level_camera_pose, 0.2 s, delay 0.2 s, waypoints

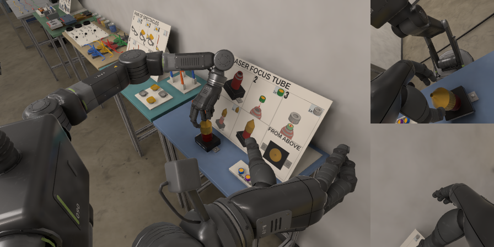R 111 285 243, 36 18 92, 93 -6 -35, 96, tips 15 -12 123, 21 106 124, 4 106 125, -13 107 122, -28 104 102. L -20 626 718, 1 100 -1, 75 0 66, 53, tips 15 -14 124, 24 -81 126, 6 -82 125, -10 -40 66, -21 -39 59. Base. Camera 756, -10 66 74, 99 14 0
R528571311536518592593494465096t500500500i500500500m500500500r500500500l500500500 L495656429501600499575500566053t500500500i500500500m500500500r500500500l500500500 B500500500

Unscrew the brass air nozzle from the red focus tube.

R528571310536517592593494465096 L495664430500600499597500522055t500502500m500501500 B500500499
